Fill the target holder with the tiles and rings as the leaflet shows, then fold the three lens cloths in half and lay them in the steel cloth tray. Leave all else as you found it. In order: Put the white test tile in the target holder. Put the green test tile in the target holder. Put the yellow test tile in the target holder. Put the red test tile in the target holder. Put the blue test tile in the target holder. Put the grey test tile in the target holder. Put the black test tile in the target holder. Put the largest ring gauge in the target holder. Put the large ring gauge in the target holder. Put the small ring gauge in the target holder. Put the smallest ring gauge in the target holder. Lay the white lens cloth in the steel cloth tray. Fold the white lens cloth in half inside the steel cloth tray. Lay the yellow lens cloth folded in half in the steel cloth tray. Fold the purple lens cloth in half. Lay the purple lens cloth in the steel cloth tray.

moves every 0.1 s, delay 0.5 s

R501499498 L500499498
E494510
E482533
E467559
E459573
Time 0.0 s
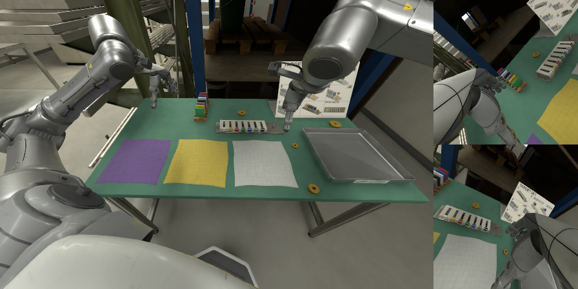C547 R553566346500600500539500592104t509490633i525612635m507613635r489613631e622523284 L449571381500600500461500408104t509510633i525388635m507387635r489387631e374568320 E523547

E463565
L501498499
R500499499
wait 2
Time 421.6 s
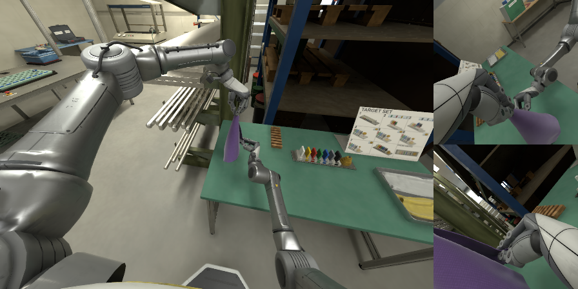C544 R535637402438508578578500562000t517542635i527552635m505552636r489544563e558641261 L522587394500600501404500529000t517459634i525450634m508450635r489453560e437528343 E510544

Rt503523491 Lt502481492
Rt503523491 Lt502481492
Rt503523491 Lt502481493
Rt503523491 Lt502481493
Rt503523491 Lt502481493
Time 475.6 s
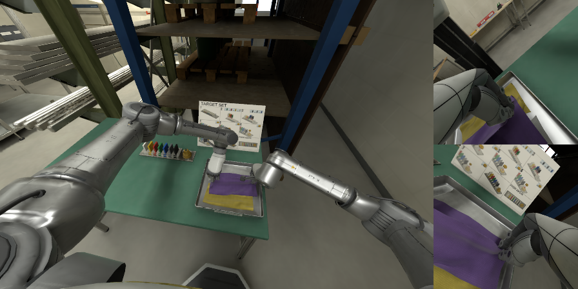C544 R545661352500600500515500599000t517544635i527553635m504552636r489546560e617604282 L494660355501600500529500596000t517459634i524450634m508449635r489453560e440565344 E510544

R501505508t502521492 L501506509t502480493
R501505507t502521491 L501506508t502480493
R501504507t502521491 L501505507t502481492
R500503506t502521491e495504501 L500504507t502481492
R500502505t502521492 L500504506t502481492
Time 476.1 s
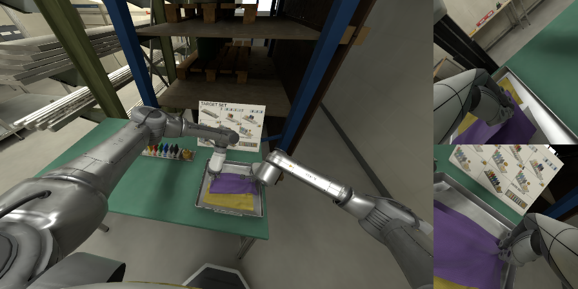C544 R546665356500600500515500599000t517544635i527553636m504552636r489546560e615605283 L495664361501600500529500596000t517459634i524450634m508449635r489453560e445570343 E510544

R500502504t502521492 L500503504t502481492
R500501503t502521492 L500502503t502480493
R500501502t502521492 L500501502t502480493
R500500501t502521492 Lt502480493
Rt502521492 Lt502481492
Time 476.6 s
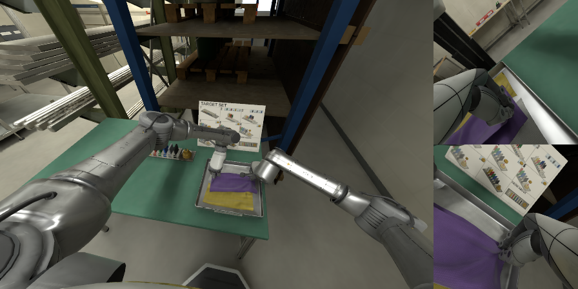C544 R546668361500600500515500599000t517544635i527553635m504552636r489546560e613606284 L495667366501600500529500596000t517459634i524450634m508449635r489453560e449573342 E510544

Rt502521492 L499499499t502481492
Rt502521492 Lt502481492
Rt502521492 Lt502481493
Rt502521492 Lt502481493
Rt501513494i497495498m501495496r500500502 L500499499t501487495i500502499m498503497r500501502
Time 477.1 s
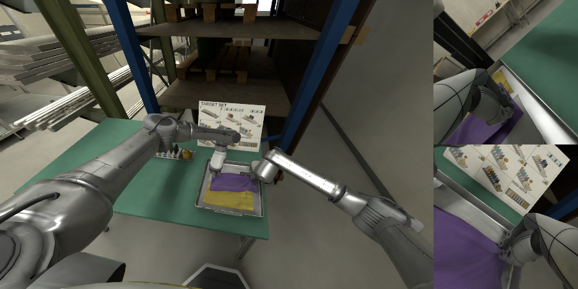C544 R547669362500600500515500599000t517544635i527553636m504552636r489546560e613606284 L496669367501600500529500596000t517459634i524450634m508449635r489453560e451574341 E510544

R500499500t499497498i500508500m502511499r500498506 L500499500t499502499i502489502m500489500r500501505
R500498501t497484499i500518500m502518500r500497508 Lt498513500i502480502m499478501r500504508
R499498501t497481500i500520500m502523500r500499506 L499498501t497516501i501480502m499481501r500502508
R499498501i499516500m501515500r500499506 L499498501i500485500m499485500r500502506
R500498502t499494501i498507500 L500497501i499492499m500494500
R500497502t500499500m500501500 L500497501t500501500
R500496501i500499500 L499496501
R500494500 L499494501
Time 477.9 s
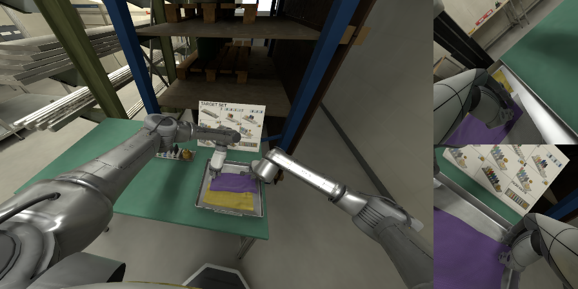C544 R547668363500600500515500599020t516532634i527569636m507568635r489544567e613606284 L496669368501600500529500596020t515468634i527433636m507431635r489457568e451574341 E510544

R499491500 L499491500
R499488500 L499488499
R500485500 L499484499e501490503
R500481499 L499481499e501488504
R499479499 L499479499e500488504
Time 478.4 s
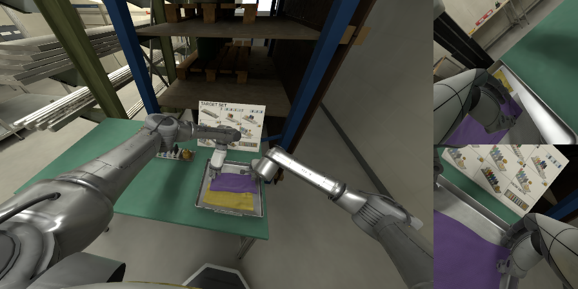C544 R547667364500600500515500599032t515527634i526575636m507575635r489543571e613605285 L496667369501600500529499596032t515474634i526426635m507425635r489457571e452574341 E510544

R499479499 L500479498
R499480499 L499480499
R499483499 L499484499
R499487499 L499487499
R500492499 L499492499
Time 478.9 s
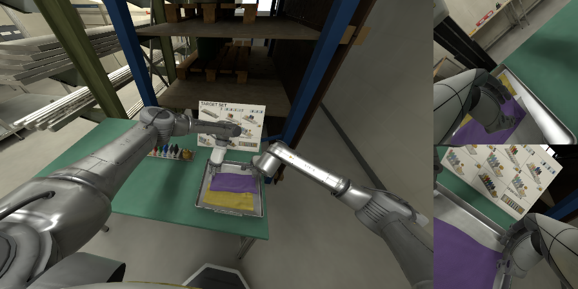C544 R547660364500600500516500599032t515527634i526575636m507575635r489543571e614602286 L496660369500600501529499596032t515473634i526425635m507425635r489457571e450569343 E510544

hold
hold
hold
R499497497t499496500i500504500m500503500 L500500499
R500493495t499493500i500507500m500507500 L502502499501499500500
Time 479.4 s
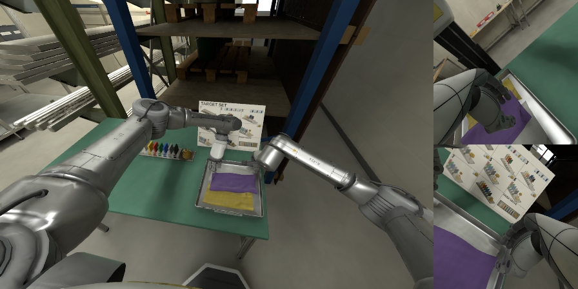C544 R547651364500600500515500599032t515527634i526575636m507575635r489543571e616597289 L496651369501600501529499596032t515473634i526425635m507425635r489457571e447562344 E510544

R502487492t498490500i500510500m500510500e504498498 L505505500503499500500
R502482489t498489500i500511500m500511500 L506507501504499499500
R503480487t498489500i500511500m500511500 L508508501504499498500
R503480487t498489500i500511500m500511500 L508508501505498498500
R503481487t498489500i500511500m500511500 L508508501505498499500
R504482486t498489500i500511500m500511500 L507508501505499499500
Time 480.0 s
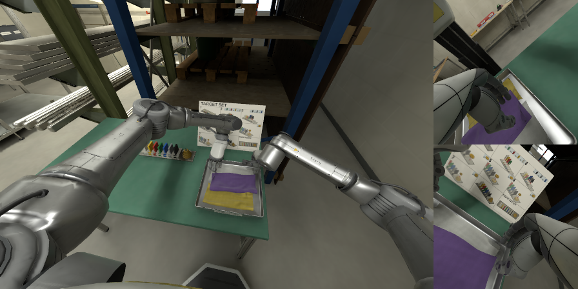C544 R547649363500600500515500599041t514522634i526580636m507580635r489543571e617596288 L497652369500600501528499596032t515473634i526425635m507425635r489457571e448563344 E510544

R505484484t498489500i500511500m500511500 L507508501505499499500
R507486483t498489500i500510500m500511500 L507508501504498499500
R507489481t499490499i499507500m500510500 L507509501504498498500e510504499
R508490480i499505499e510497489 L507509501505499498500e507504499
R508490481i500503499 L506509501504499499500e506507497
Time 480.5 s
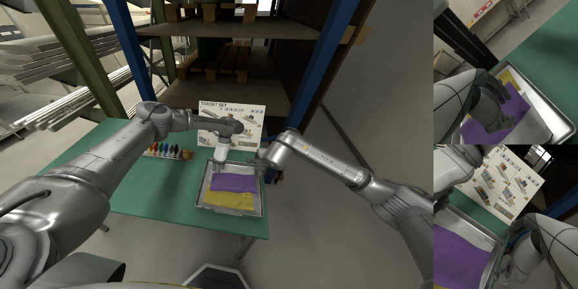C544 R549639357500600501515499599076t511505634i526597636m507597635r489543571e622592286 L502657371502600509526491596032t515473634i526425635m507425635r489457571e450565344 E510544

R509490481 L504510500503499499500e506509497
R508490481 L502511501e506509496
R508490482 L500511500e507510496
R507491484 L498510499501500500500
R505493487 L498507500
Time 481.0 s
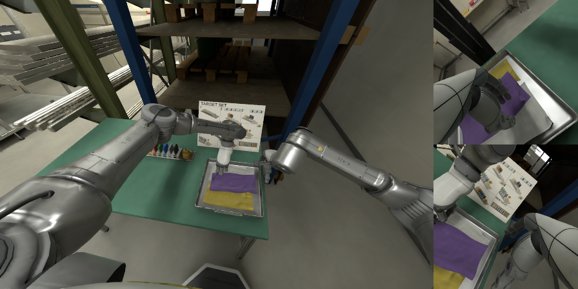C544 R554633347500600501515499599104t509490633i525610636m507612635r489543571e628589281 L506662373504598517523482596032t515473634i526425635m507425635r489457571e452568343 E510544

R502495491 L498505499
R501497495 L498502499
R500498497
hold
hold
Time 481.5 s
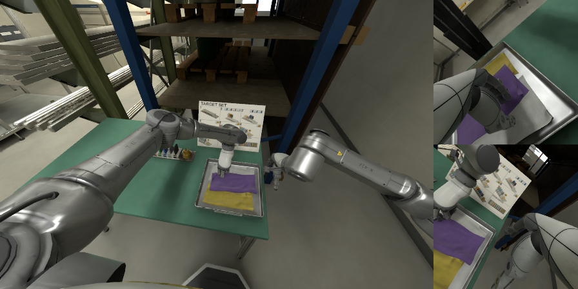C544 R558628338500600500515500599104t509490633i526609636m507612635r489543571e634585275 L507668374504598520522480595032t515473634i526425635m507425635r489457571e454572342 E510544

L499499499
hold
L498499499
L496499499
L493500500
L490500501
L489499501
L489499501
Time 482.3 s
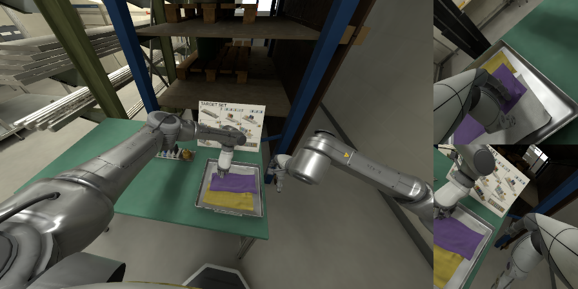C544 R559627336500600500515500599104t509490633i526609636m507612635r489543571e635585275 L507670374504598520522480595032t515473634i526425635m507425635r489457571e454572342 E510544

L489499501
L489499501
L489499500501500499500
L490500500
L489500501500500500500
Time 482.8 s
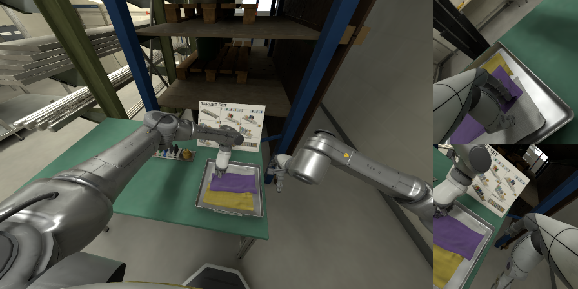C544 R559627336500600500515500599104t509490633i526609636m507612635r489543571e635585275 L503670375504598520522480595032t515473634i526425635m507425635r489457571e450572342 E510544

L489499500e499499501
L489499500
L490498501
L491495501
L493492500
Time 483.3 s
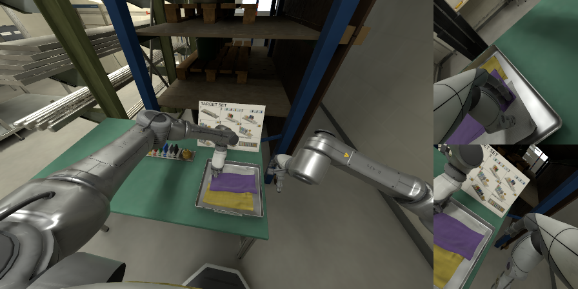C544 R559627336500600500515500599104t509490633i526609636m507612635r489543571e635585275 L498670375505598521522479595032t515473634i526425635m507425635r489457571e446571343 E510544

L495491499
L497490499
L498489498
L499489498
L499490498
